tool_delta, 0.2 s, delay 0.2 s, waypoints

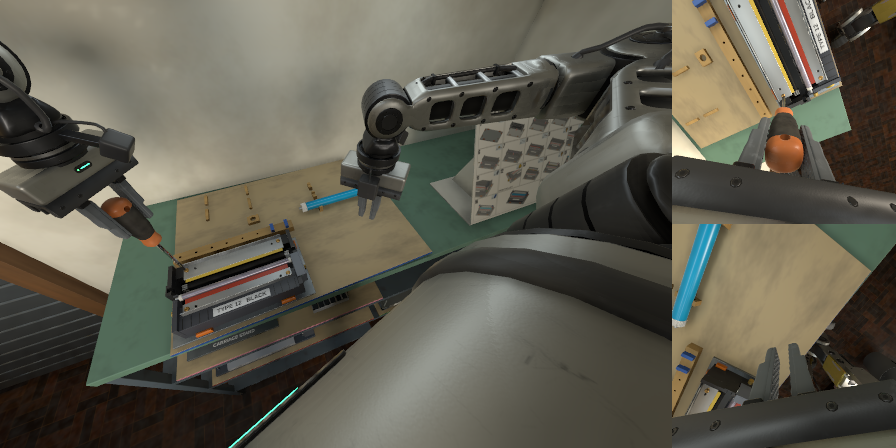R 67 351 317, -1 100 0, 93 1 -38, 13. L -321 271 225, 1 100 -1, -28 -1 -96, 33. Base. Head -38 51. Camera 500, 0 78 63, 100 0 0

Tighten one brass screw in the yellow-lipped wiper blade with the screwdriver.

R499500499 L500500506501500434467 B500500500 E503499
